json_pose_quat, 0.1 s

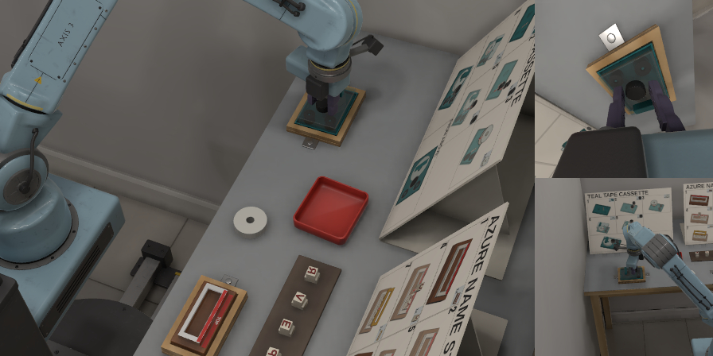R 397 -423 44, 1 0 -100, 28 96 0, 32. Camera -553 -801 1146, 55 29 -78, 41 -91 -6
{"arm": {"position": [0.397, -0.423, 0.044], "rotation": [0.006, 0.141, 0.990, 0.000], "gripper": 0.032}}

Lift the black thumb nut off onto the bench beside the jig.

{"arm": {"position": [0.390, -0.419, 0.044], "rotation": [0.005, 0.389, 0.921, -0.002]}}
